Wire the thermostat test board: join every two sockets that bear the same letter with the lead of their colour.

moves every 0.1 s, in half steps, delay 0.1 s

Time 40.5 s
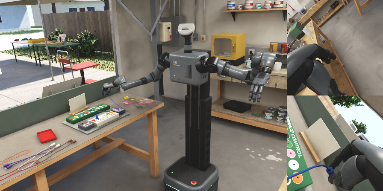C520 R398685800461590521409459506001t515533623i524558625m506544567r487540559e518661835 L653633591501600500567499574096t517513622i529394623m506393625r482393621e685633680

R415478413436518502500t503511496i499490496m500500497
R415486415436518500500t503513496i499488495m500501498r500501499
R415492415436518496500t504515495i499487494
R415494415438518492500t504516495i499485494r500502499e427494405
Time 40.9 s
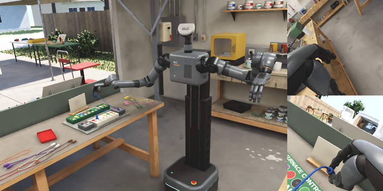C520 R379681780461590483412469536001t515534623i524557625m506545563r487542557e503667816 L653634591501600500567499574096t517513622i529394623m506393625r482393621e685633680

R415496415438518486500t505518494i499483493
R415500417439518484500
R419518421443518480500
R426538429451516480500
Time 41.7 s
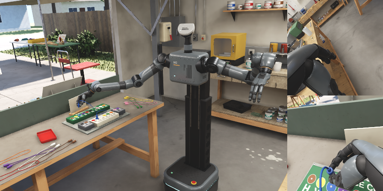C520 R353694750469569435420519557001t514534623i524557625m506545563r486543556e477654780 L653634590501600500567499574096t517513622i529394623m506393625r482393621e685633680

R502530504t505515495i499486494
Rt504510497i499492497
Rt504508498i499493498
hold
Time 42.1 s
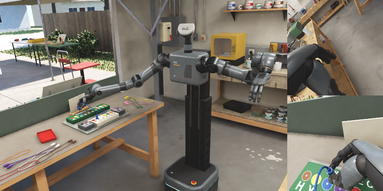C520 R353699751469569435420518558001t515534623i524557625m506545563r486543556e477654779 L653634591501600500567499574096t517513622i529394623m506393625r482393621e685633680

Rt504508498
hold
hold
hold
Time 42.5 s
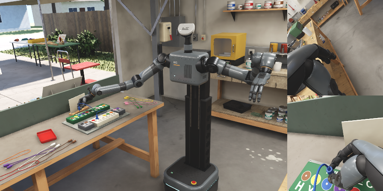C520 R353699751469570435420518558002t516534623i524558625m506545563r486543556e477654779 L653633591501600500567499574096t517513622i529394623m506393625r482393621e685633680

R500502496
R500504492498500500500
R500504490
R500504492
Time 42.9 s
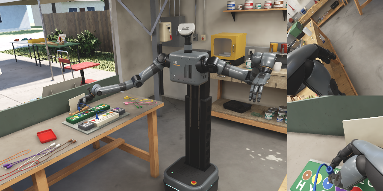C520 R353700750469569435420518557002t516533623i524558625m506545563r486543556e477654778 L653634591501600500567499574096t517513622i529394623m506393625r482393621e685633680

R500504492
R500506492
R500504490498500500500
R502504490
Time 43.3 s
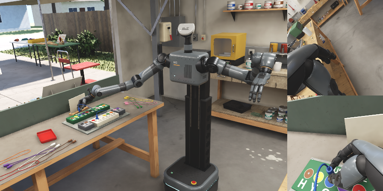C520 R353701748469569435420518557002t516533623i524558625m506545563r486543556e477654777 L653634591501600500567499574096t517513622i529394623m506393625r482393621e685633680

R502504490
R500506492
R500504490498500500500t501508498
R500506492
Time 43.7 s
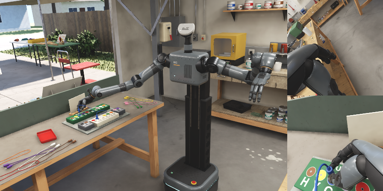C520 R354702746469568434420519557002t516533623i524558625m506545563r486543556e477654775 L653634591501600500567499574096t517513622i529394623m506393625r482393621e685633680

R500506494
R500508498
R502508500
R500506500
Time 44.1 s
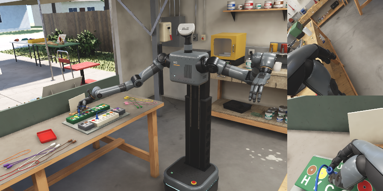C520 R354704745469568434420520557002t515534623i524558625m506545563r486543556e477653774 L653634591501600500567499574096t517513622i529394623m506393625r482393621e685633680

R500504500
R500504500
R500506500
R500506500
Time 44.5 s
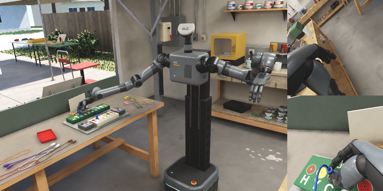C520 R354705745469568434420519557002t515534623i524558625m506545563r486543556e477653774 L653634591501600500567499574096t517513622i529394623m506393625r482393621e685633680

R500506500
R500508500
R500510500
R500500500t502511497i499490496
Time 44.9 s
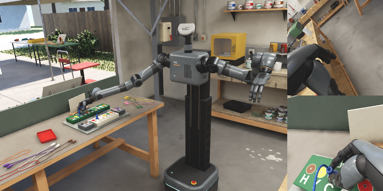C520 R354705745469568433420519557002t516533623i524558625m506545563r486543556e476652773 L654634591501600500567499574096t517513622i529394623m506393625r482393621e685633680

R500500500t502512496i499489495
Rt503512496
Ri499489496
hold
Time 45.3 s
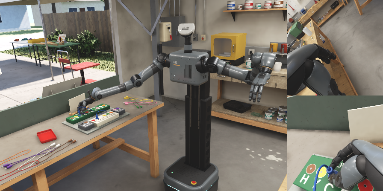C520 R354705745469568434420520557001t515534623i524558625m506545563r486543556e476652773 L653634591501600500567499574096t517513622i529394623m506393625r482393621e685633680

hold
Rt503510497i499490496
Rt503507498i500492497
R500504500
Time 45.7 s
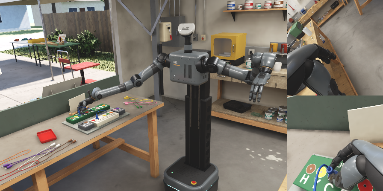C520 R354705745469568434420520557001t515534623i524558625m506545563r486543556e476652773 L654634591501600500567499574096t517513622i529394623m506393625r482393621e685633680

R500506500
R500506500t502509498
R500508500t502511497i499491497
R500510500t502513496i499489496
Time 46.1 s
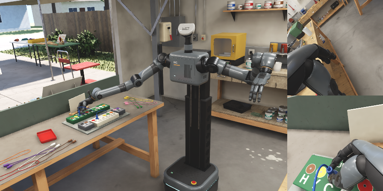C520 R354706745469568433420519557002t516533623i524558625m506545563r486543556e476652773 L654634591501600500567499574096t517513622i529394623m506393625r482393621e685633680

R500512500t502515495i499487495
R500512500t503516494i499485494
R500512500t503518494i499483493
hold
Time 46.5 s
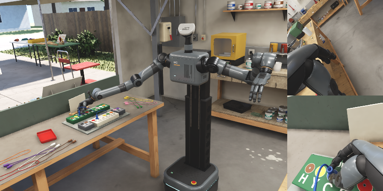C520 R354706745469568433420519557001t516534623i524558625m506545563r486543556e476651773 L654634591501600500567499574096t517513622i529394623m506393625r482393621e685633680

hold
R498502500500500500500
hold
hold
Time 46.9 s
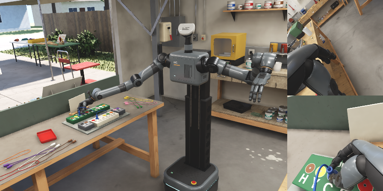C520 R354707745469568433420519557000t515534623i524557625m506545563r486543556e476651773 L654634591501600500567499574096t517513622i529394623m506393625r482393621e685633680

hold
hold
R498502500
hold
hold
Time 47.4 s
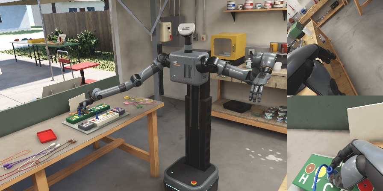C520 R354706745469568433420519557000t515534623i524557625m506545563r486543556e476651773 L654634591501600500567499574096t517513622i529394623m506393625r482393621e685633680

hold
Rt502511497i499490496
R500504500t501502500i500498500
R500506500t500499500i500501500
Rt500499500i500502500
Rt500498500
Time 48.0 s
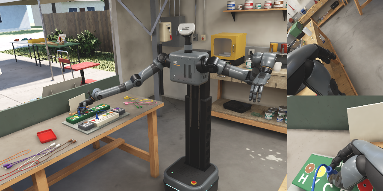C520 R354707745469568433420519557003t515533623i525559625m506545563r486543556e476651773 L654634591501600500567499574096t517513622i529394623m506393625r482393621e685633680

Rt500498500i500502500
Rt500498500i500502500
hold
Rt501500500i500502500m500499503r500499503
Rt501500500i500502500m500498507r500499505
Rt501500500m500498507r500499505
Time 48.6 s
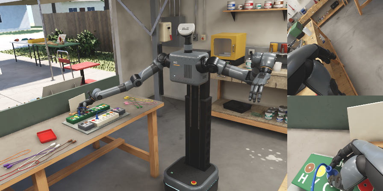C520 R354707745469568433420519557006t515530623i525562625m506545564r486543557e476651773 L653634591501600500567499574096t517513622i529394623m506393625r482393621e685633680

Rt501499500m500500507r500499505
R500496500m500501505r500499505
R500488498r500499504
R500482498m500500502r500499503
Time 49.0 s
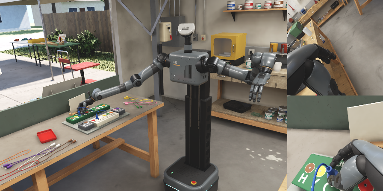C520 R354707745469568433420519557007t516530623i525563625m506544573r487541563e476651773 L653634591501600500567499574096t517513622i529394623m506393625r482393621e685633680

R500480498
R500480498
R498480498502500500500
R498482498
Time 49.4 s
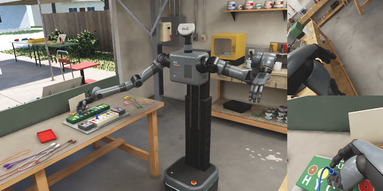C520 R354703744469568433420519557007t516530623i525563625m506544575r487540566e477653774 L653634591501600500567499574096t517513622i529394623m506393625r482393621e685633680

hold
hold
hold
Rt501503501i500495500
R500500498t501504501
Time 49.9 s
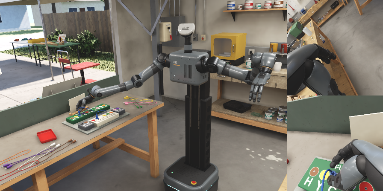C520 R353701744469568434420519557007t516530623i525563625m506544575r487540566e477653774 L653634591501600500567499574096t517513622i529394623m506393625r482393621e685633680

R500502498t500504500i499495500
Rt500506500i499494500
R500502500t500506500i500494500
R500502500t500505500i499494500
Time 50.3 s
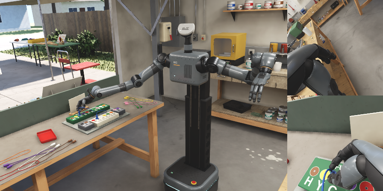C520 R353701744469568434420519557000t517534624i524557625m506544575r487540566e477653774 L653634591501600500567499574096t517513622i529394623m506393625r482393621e685633680

R500504500t500502499i500497499
R500510500t501506497i500492496m500500499r500500499
R500514502t501511496i499488494m500500497r500500497
R500516502t502518495i499484493
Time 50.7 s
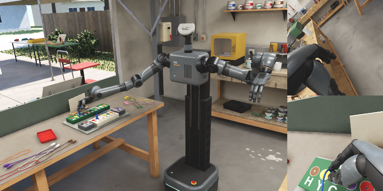C520 R353701744468568434420519557000t517535624i524553626m506544575r487540566e477653774 L654634591501600500567499574096t517513622i529394623m506393625r482393621e685633680

R500518502m500500497r500500497
R500522502m500500497r500500497
R500528502m500500497
R500532502m500500497r500500497
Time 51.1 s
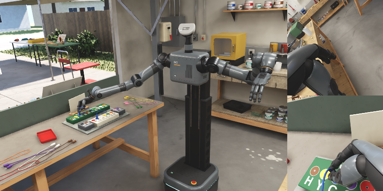C520 R353702743468567433420518557000t517537624i524552625m506544571r487540562e476652773 L654634591500600500567500574096t517513622i529394623m506393625r482393621e685633680

R500534504
R500538504m500500497r500501497
R500542504
R500538504
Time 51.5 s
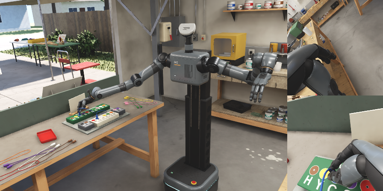C520 R353703743468567433420518557000t518537624i524552625m506544567r487541559e475651772 L655634591500600500567500574096t517513622i529394623m506393625r482393621e685633680

R502542504m500500497r500501498
R502546504502502496500
R502550504
hold
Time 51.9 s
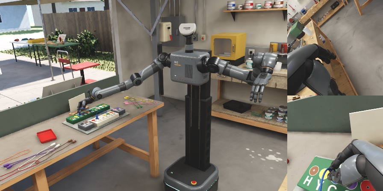C520 R353703743467566433420518557000t519537624i524552625m506544564r487542557e475649771 L655634591500600500567500574096t517513622i529394623m506393625r482393621e685633680

R490512500500500498500
hold
hold
hold
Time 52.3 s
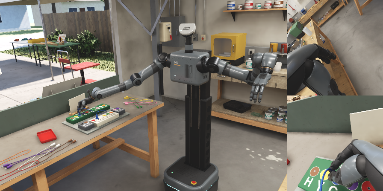C520 R352703743467566432420518557000t517536624i524550624m506544563r486542556e475650771 L654634591500600500567499574096t517513622i529394623m506393625r482393621e685633680

hold
hold
hold
R496504500500500500500
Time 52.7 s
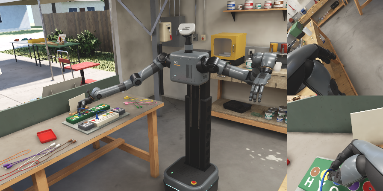C520 R352703743467566432420518557000t518536624i524548624m506544563r486542556e475649771 L654634591501600500567499574096t517513622i529394623m506393625r482393621e685633680

hold
R496506502
Ri499490496m500501500r500501500
hold
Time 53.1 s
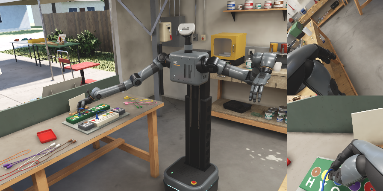C520 R352703742467565432420518557000t517538624i523546623m506544563r486542556e475649771 L654634591501600500567499574096t517513622i529394623m506393625r482393621e685633680

hold
R498502502500500500500
Rt502517495i499489495
R498504502
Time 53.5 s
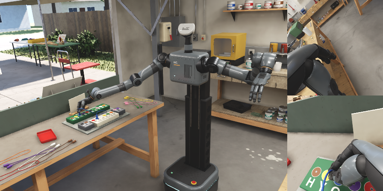C520 R352703742467565432420518557000t516538624i523547624m506545563r486543556e475649771 L654634591501600500567499574096t517513622i529394623m506393625r482393621e685633680

hold
hold
Rt502508497i500498499m500499503r500499503
Rt501496499i501512502m500500506r500497506
Rt501490499i502519502m500498509r500499506
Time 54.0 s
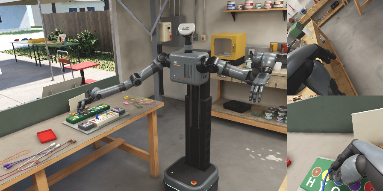C520 R352703742467565432420518557000t516538624i523547624m506545564r486543557e475649771 L654634591501600500567499574096t517513622i529394623m506393625r482393621e685633680

Rt501490499i502518501m500499508r500498507
Rt499490500i501509500m500500506r500499505
Rt499495500
Rt500499500
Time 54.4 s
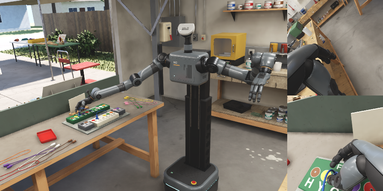C520 R351704743467565432420518557009t517529623i525565625m506543574r487540565e475649771 L653633591501600500567499574096t517513622i529394623m506393625r482393621e684633680

R500498498t500502500 L502500500
Rt500502500
R502496504
R511484522502500498500
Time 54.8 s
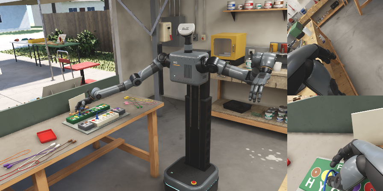C520 R351703742467565432420518557010t517528623i525565625m506544575r487540566e475649771 L654633591501600500567499574096t517513622i529394623m506393625r482393621e685633680

R521462543504498500500
R532430549508494504500 L500500502
R544414552516486509500
R566438560530474515500
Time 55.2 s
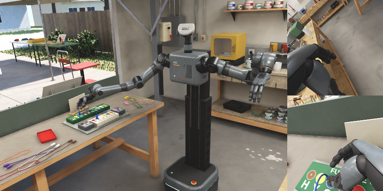C520 R355695750467567434419515556009t517529623i525565625m506544575r487540566e481659781 L653634591501600500567499574096t517513622i529394623m506393625r482393621e685633680

R586474569541462521500
R596496573547456524500
R595500575547456526500e584510631
R597500575547456526500
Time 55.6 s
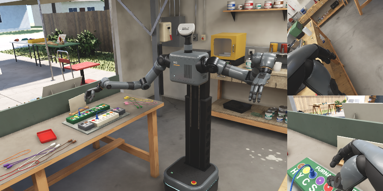C520 R372687765470580447407490536009t517529623i525565625m506544575r487540566e495668803 L653634591501600500567499574096t517513622i529394623m506393625r482393621e685633680

R597500575547456526500
R597502575547456526500
R597506575547456526500
R597514577547458526500
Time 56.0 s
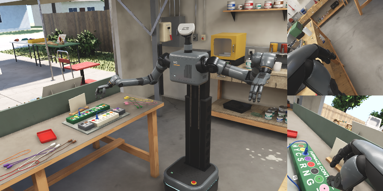C520 R393686782467589468407465498009t517529623i525565625m506544575r487540566e515664830 L653634591501600500567499574096t517513622i529394623m506393625r482393621e685633680

R597520579547458526500
R597528579547456526500
R599536579547456526500
R599540579545458526500
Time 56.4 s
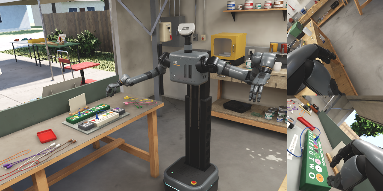C520 R413690800456589489422456456009t517529623i525565625m506544575r487540566e535647849 L653634591501600500567499574096t517513622i529394623m506393625r482393621e685633680

R591538577543462523500
R568528560533470519500e548452514
R547520540524478513500e538492499
R539522527518482509500e536512491
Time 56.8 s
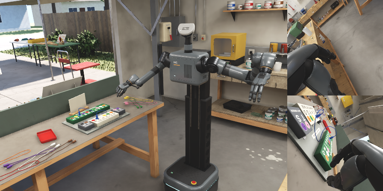C520 R431696815442581502445463425009t517529623i525565625m506544575r487540566e549631855 L654634591501600500567499574096t517513622i529394623m506393625r482393621e685633680

R537520529516484507500e538516487
R537516531516484509500e539516485
R541528533520482511500e539520483
R549544540524478513500e541526479
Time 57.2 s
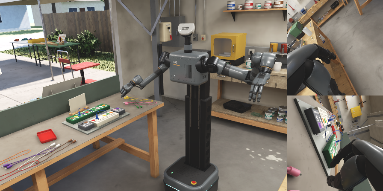C520 R439699821436577505457470415009t517529623i525565625m506544575r487540566e557634853 L653633591501600500567499574096t517513622i529394623m506393625r482393621e685633680

R539552531518482511500e529530479
R518550515508492504500
R502536502
hold
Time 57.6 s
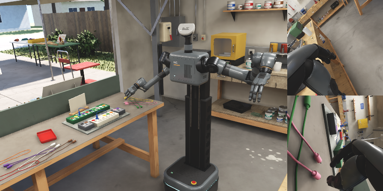C520 R447709828430571507469478408009t517529623i525565625m506544575r487540566e563641849 L654634591501600500567499574096t517513622i529394623m506393625r482393621e685633680

R500502500500500500500
hold
hold
R498502500500498500500
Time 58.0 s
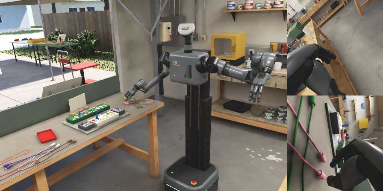C520 R446711828430571507469479407009t517529623i525565625m506544575r487540566e563642848 L653634591501600500567499574096t517513622i529394623m506393625r482393621e685633680

R496506502500496500500
R494508504500494500500
R494508506502492498500 L500500500
R494506504502492498500
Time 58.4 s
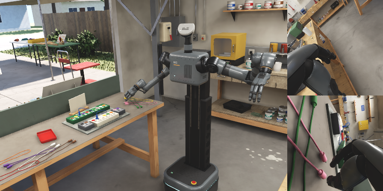C520 R446712828430571505471479407009t517529623i525565625m506544575r487540566e561642849 L653634591501600500567499574096t517513622i529394623m506393625r482393621e685633680

R494506504500492500500
R496508502
R498510502500498500500
R500512500
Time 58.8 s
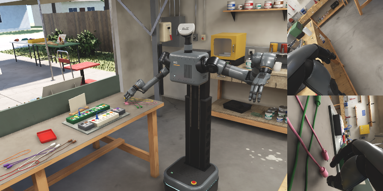C520 R445714829430572502476479405009t517529623i525565625m506544575r487540566e558642849 L654634591501600500567499574096t517513622i529394623m506393625r482393621e685633680

R500512500
R500512500
R500512500
R500512500
